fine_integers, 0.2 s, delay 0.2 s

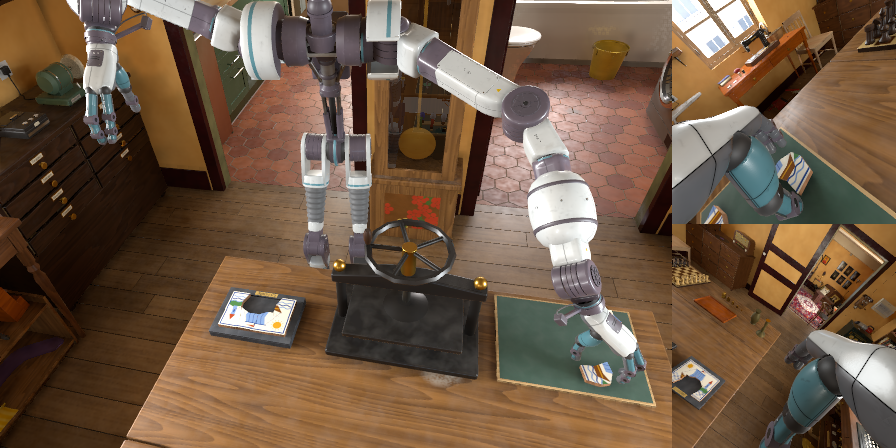R 561 -408 580, 0 0 -100, 100 0 0, 119, tips 21 -14 152, 30 130 154, 6 130 155. L 795 749 56, 2 1 -100, -47 -88 -2, 82, tips 21 -7 153, 30 -110 155, 6 -110 154. Base. Camera 1468 242 1098, -73 -13 -67, -12 99 -6
56084,-40833,57955,-22173,-22209,9,11900,2127,-1358,15191,2995,12958,15361,573,13025,15452,79541,74943,5576,-30308,7527,-204,8228,2105,-684,15303,3020,-10953,15476,566,-10951,15445,0,0,0

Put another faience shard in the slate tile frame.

56048,-40829,57992,-22175,-22211,4,11900,2124,-1353,15192,2996,12954,15362,572,13023,15453,79658,74795,5231,-30310,7524,-212,8270,2115,-652,15302,3019,-10970,15475,566,-10967,15447,-1,-5,2
